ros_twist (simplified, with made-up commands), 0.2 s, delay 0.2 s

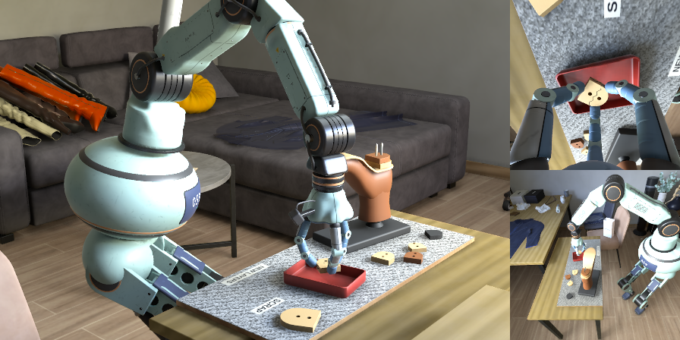R 386 -397 63, 0 0 -100, -39 92 0, 37, tips 0 -26 147, 23 13 146, -24 14 147. Base. Camera 446 -1724 636, -14 95 -28, 99 14 -1

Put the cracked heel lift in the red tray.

twist: {linear: {x: 0.000, y: -0.003, z: -0.006}, angular: {x: 0.00, y: 0.00, z: 0.00}}
gripper: {position: 0.022}
thumb: {thumb_x: 0.000, thumb_y: 0.000, thumb_z: 0.000}
index: {index_x: 0.000, index_y: 0.000, index_z: 0.000}
middle: {middle_x: 0.000, middle_y: 0.000, middle_z: 0.000}
cmd_vel: {linear: {x: 0.000, y: 0.000}, angular: {z: 0.00}}
